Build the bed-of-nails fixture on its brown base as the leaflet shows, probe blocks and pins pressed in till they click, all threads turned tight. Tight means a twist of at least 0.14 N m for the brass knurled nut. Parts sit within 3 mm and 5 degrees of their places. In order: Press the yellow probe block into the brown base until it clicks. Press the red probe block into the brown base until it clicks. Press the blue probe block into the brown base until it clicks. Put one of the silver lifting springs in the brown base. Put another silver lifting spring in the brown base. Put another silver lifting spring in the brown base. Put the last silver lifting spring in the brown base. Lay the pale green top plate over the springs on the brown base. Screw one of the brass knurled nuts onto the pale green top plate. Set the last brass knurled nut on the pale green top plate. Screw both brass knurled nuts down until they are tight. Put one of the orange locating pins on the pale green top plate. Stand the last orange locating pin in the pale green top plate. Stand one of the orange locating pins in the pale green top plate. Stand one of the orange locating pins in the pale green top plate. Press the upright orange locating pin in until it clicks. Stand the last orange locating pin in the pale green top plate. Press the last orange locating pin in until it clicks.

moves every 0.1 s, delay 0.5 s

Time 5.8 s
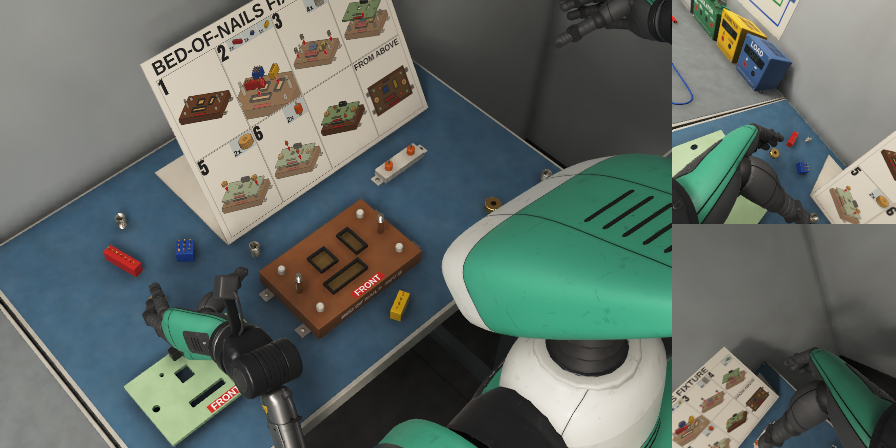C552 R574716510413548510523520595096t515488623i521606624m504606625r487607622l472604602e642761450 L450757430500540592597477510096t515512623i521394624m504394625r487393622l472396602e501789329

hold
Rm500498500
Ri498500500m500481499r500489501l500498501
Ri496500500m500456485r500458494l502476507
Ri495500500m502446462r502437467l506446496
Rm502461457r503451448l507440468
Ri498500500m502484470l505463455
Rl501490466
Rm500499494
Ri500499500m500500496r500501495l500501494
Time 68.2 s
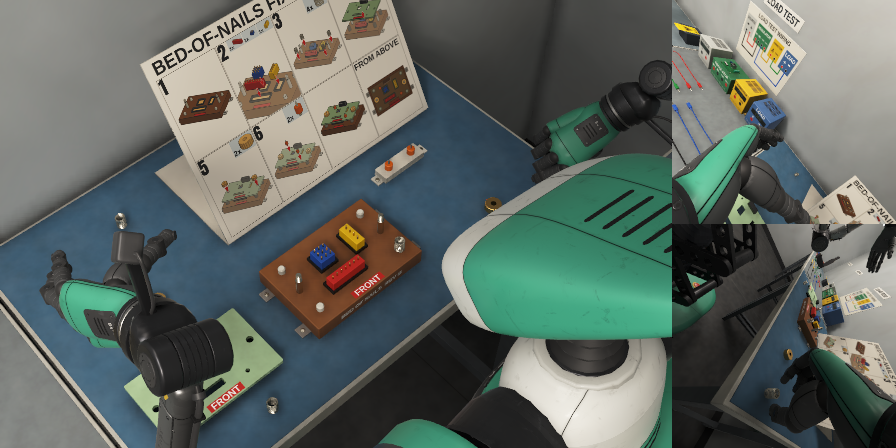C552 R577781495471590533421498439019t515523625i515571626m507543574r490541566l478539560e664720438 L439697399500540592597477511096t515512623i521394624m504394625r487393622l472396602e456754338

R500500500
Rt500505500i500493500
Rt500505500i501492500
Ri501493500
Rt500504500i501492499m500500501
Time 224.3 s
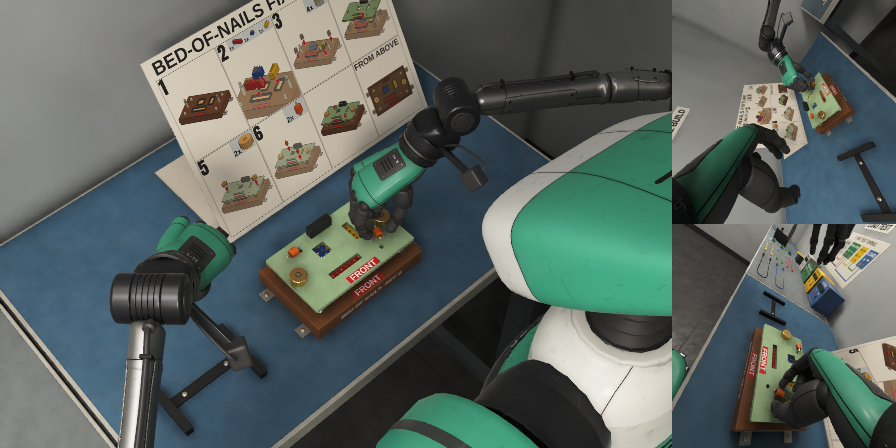C552 R511769460498600498407497464009t515529625i516562626m506543575r490540566l479539559e617717478 L454732414467590529445506417046t515483624i524422626m506422626r490460566l478461560e457711301

Rt501510496i501491496m500500497r500500497l500501498
Rt501513496i502491496l501500497
Rt501512497m500500497r500500497l501500497
Rm500500497r500500497l501500497
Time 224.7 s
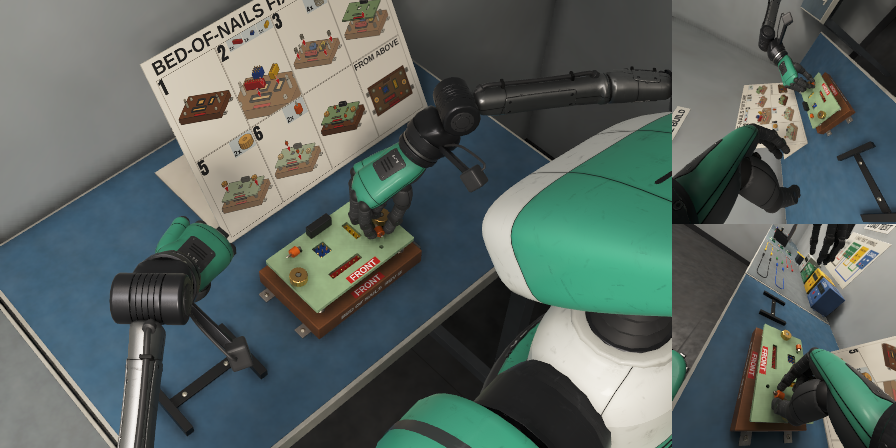C552 R511769460498600498407497464003t515532625i516557626m506543575r490540566l479539559e617717478 L454732414467590529445506417046t515483624i524422626m506422626r490460566l478461560e457711301

Rm500500497r500500497
Rm500500497r500500497l500500498
Rm500500497r500500497l500500498
hold
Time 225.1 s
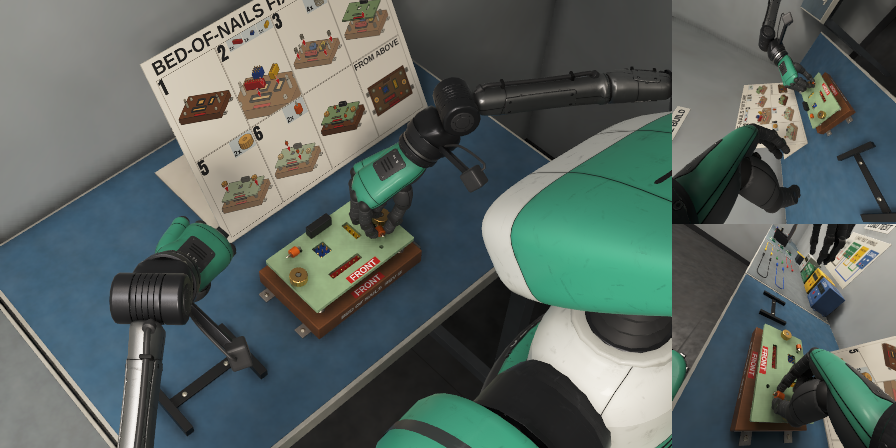C552 R511769460498600498407497464002t515532624i516555625m506544572r490540563l479539557e617717478 L454732414467590529445506417046t515483624i524422626m506422626r490460566l478461560e457711301

Rm500500497r500501498l500501498
R500501500
R500491501t502511497m500500497
R501479502500502500500m500501498r499501499l500501499
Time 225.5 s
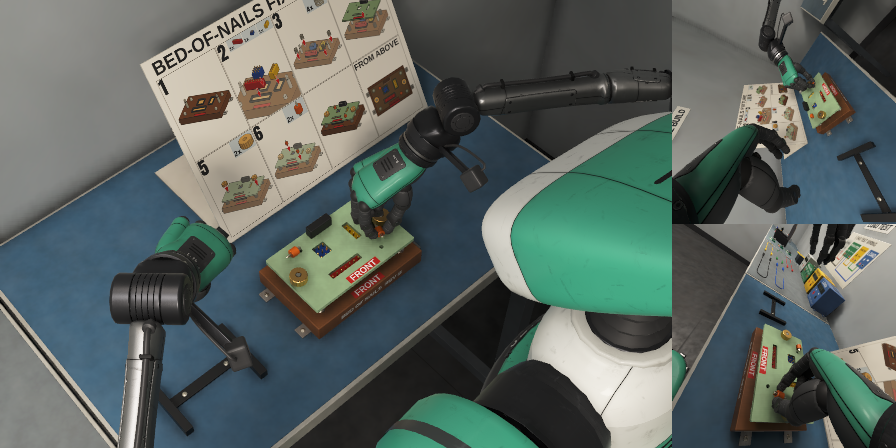C552 R511769460498600498407497464002t515533625i517555625m506544568r491540560l479539554e617717478 L454732414467590529445506417046t515483624i524422626m506422626r490460566l478461560e457711301

R504478505500508501500
R507487508500515500500e513487499
R509496511500518500500r500501499l500501500
R509500512500519500500
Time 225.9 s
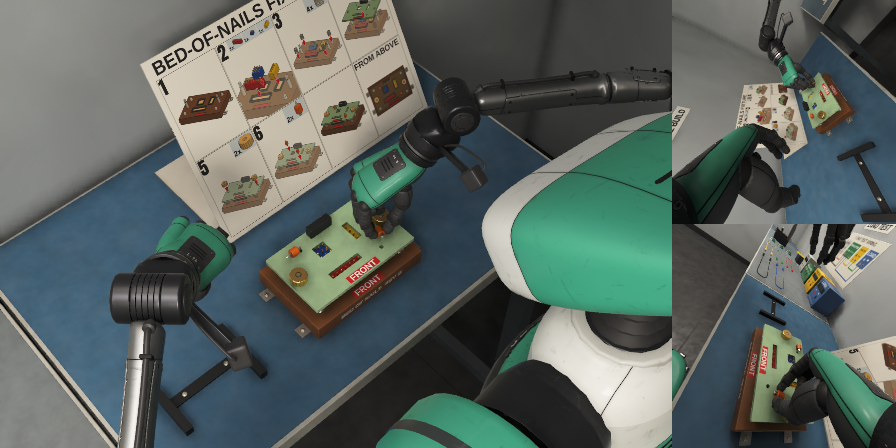C552 R511768460498600498407497464001t515533624i517556625m506544565r491541557l479540552e617717478 L454732414467590529445506417046t515483624i524422626m506422626r490460566l478461560e457711301

R510504512500519500500
R509503512500520500500
R508503511500520500500
R509503511500519500500
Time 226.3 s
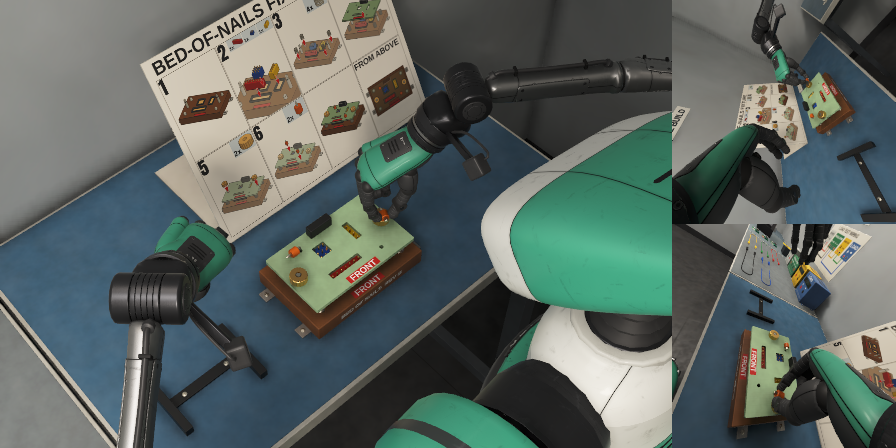C552 R513762463497600499402497482002t515533624i517556626m506545563r490542556l478541551e622712478 L454731414467590529445506417046t515483624i524422626m506422626r490460566l478461560e457711301

R509503512500519500500
R509503512500520500500
R509503512500520500500
R509503512501519499500
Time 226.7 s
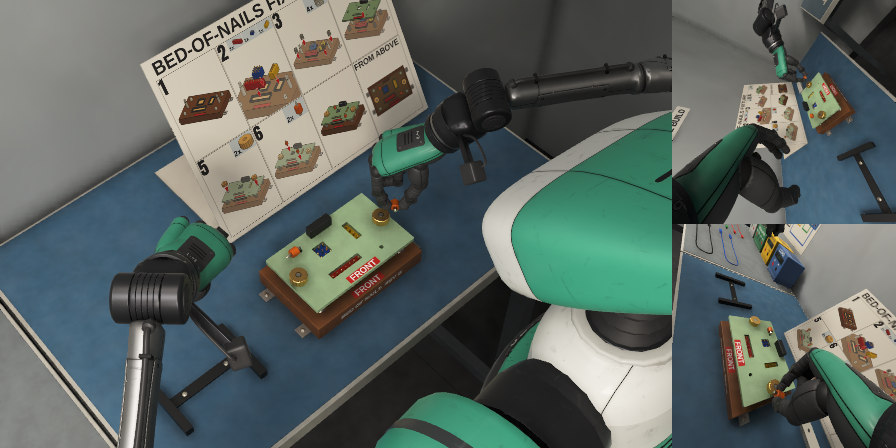C552 R517763468497600500401497511002t515533624i517556626m506545563r490542556l478542551e627711476 L454732414467590529445506417046t515483624i524422626m506422626r490460566l478461560e457711301

R509503512501519499500
R509503512500519500500
R509503512500520500500
R508504511500520500500
